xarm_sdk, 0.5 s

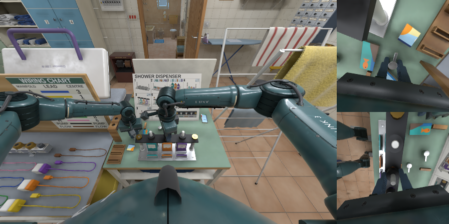R 412 5 133, -1 1 -100, 95 30 0, 33. L 491 195 15, 0 1 -100, -18 98 1, 23. Base. Head 0 44. Camera 112 0 565, 72 0 -69, 0 -100 0
right.set_servo_cartesian([411.6, 5.4, 133.2, -179.8, -0.4, 107.3])
right.set_gripper_position(252)
left.set_servo_cartesian([490.7, 194.6, 15.4, 179.5, -0.2, -169.7])
left.set_gripper_position(176)
base.move(0.0, 0.0, 0.0)
head.move(-0.1, 43.6)

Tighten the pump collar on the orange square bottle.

right.set_servo_cartesian([412.0, 4.1, 133.3, -180.3, -0.2, 109.0])
right.set_gripper_position(368)
left.set_servo_cartesian([490.6, 194.4, 15.7, 179.5, -0.2, -169.7])
left.set_gripper_position(111)
base.move(0.1, -0.1, 0.0)
